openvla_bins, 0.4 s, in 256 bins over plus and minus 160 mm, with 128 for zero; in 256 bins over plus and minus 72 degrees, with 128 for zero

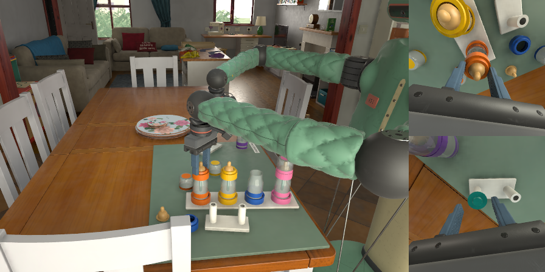R 50 -52 1339, -2 92 40, -43 35 -83, 55. L -12 101 944, -2 92 40, -59 31 -74, 44. Base. Camera 1393, 1 -91 -40

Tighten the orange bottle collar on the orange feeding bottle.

127 138 131 130 127 130 128 127 115 122 128 129 128 159 128 128 128
